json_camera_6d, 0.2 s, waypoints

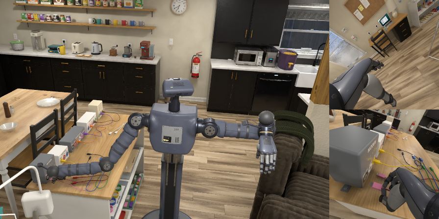R -726 477 1685, -39 80 46, 24 -40 89, 0, tips 18 36 107, 19 53 108, 6 44 67, -10 41 60, -21 40 54. L 460 260 1214, -4 91 42, 12 -41 90, 96, tips 15 12 123, 21 -106 124, 4 -106 125, -13 -107 122, -28 -104 102. Base. Camera 1198, 4 -91 -42
{"right": {"position": [-0.726, 0.477, 1.685], "rotation": [-0.889, -0.455, 0.041, 0.244, -0.396, 0.885], "gripper": 0.000, "thumb": [0.018, 0.036, 0.107], "index": [0.019, 0.053, 0.108], "middle": [0.006, 0.044, 0.067], "ring": [-0.010, 0.041, 0.060], "little": [-0.021, 0.040, 0.054]}, "left": {"position": [0.460, 0.260, 1.214], "rotation": [-0.992, -0.084, 0.095, 0.121, -0.410, 0.904], "gripper": 0.096, "thumb": [0.015, 0.012, 0.123], "index": [0.021, -0.106, 0.124], "middle": [0.004, -0.106, 0.125], "ring": [-0.013, -0.107, 0.122], "little": [-0.028, -0.104, 0.102]}, "base": [0.000, 0.000, 0.000]}

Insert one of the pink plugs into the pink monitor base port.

{"right": {"position": [-0.722, 0.469, 1.684], "rotation": [-0.865, -0.501, 0.012, 0.249, -0.409, 0.878], "gripper": 0.001, "thumb": [0.018, 0.039, 0.105], "index": [0.019, 0.050, 0.107], "middle": [0.006, 0.044, 0.067], "ring": [-0.010, 0.040, 0.061], "little": [-0.020, 0.039, 0.055]}, "left": {"position": [0.460, 0.260, 1.214], "rotation": [-0.992, -0.084, 0.094, 0.121, -0.410, 0.904], "gripper": 0.096, "thumb": [0.015, 0.012, 0.123], "index": [0.021, -0.106, 0.124], "middle": [0.004, -0.106, 0.125], "ring": [-0.013, -0.107, 0.122], "little": [-0.028, -0.104, 0.102]}, "base": [0.001, 0.000, 0.000]}
